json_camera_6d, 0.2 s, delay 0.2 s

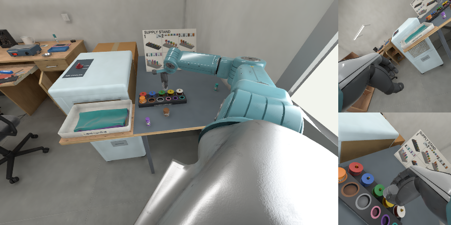R -25 -166 749, -1 68 73, -23 -71 66, 25, tips 15 26 124, 21 66 125, 4 66 124. L -412 325 209, -10 51 85, 40 80 -44, 32, tips 15 -23 124, 21 -70 125, 4 -70 125. Base. Head -59 46. Camera 523, 0 -70 -72
{"right": {"position": [-0.025, -0.166, 0.749], "rotation": [-0.972, 0.161, -0.171, -0.234, -0.711, 0.663], "gripper": 0.025, "thumb": [0.015, 0.026, 0.124], "index": [0.021, 0.066, 0.125], "middle": [0.004, 0.066, 0.124]}, "left": {"position": [-0.412, 0.325, 0.209], "rotation": [0.910, -0.298, 0.289, 0.402, 0.805, -0.437], "gripper": 0.032, "thumb": [0.015, -0.023, 0.124], "index": [0.021, -0.070, 0.125], "middle": [0.004, -0.070, 0.125]}, "base": [0.000, 0.000, 0.000], "head": [-1.030, 0.801]}

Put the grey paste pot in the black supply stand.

{"right": {"position": [-0.048, -0.131, 0.729], "rotation": [-0.972, 0.161, -0.172, -0.235, -0.708, 0.666], "gripper": 0.010, "thumb": [0.015, 0.034, 0.123], "index": [0.021, 0.059, 0.124], "middle": [0.004, 0.064, 0.124]}, "left": {"position": [-0.411, 0.325, 0.209], "rotation": [0.910, -0.298, 0.289, 0.402, 0.805, -0.436], "gripper": 0.031, "thumb": [0.015, -0.023, 0.124], "index": [0.021, -0.071, 0.125], "middle": [0.004, -0.070, 0.125]}, "base": [0.000, 0.000, 0.000], "head": [-1.028, 0.801]}
